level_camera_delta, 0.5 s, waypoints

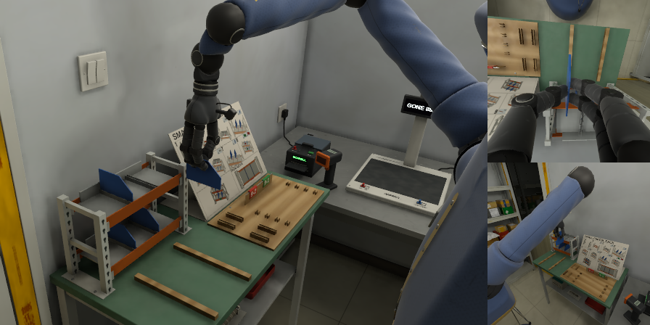R -79 488 995, -3 100 -6, -50 -7 -86, 0, tips 0 -11 175, 15 9 177, -15 8 178. Base. Camera 769, 3 44 90, 100 -6 0

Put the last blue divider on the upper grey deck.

R392503499500500501500t500523488i500483492m500481491 B500500500
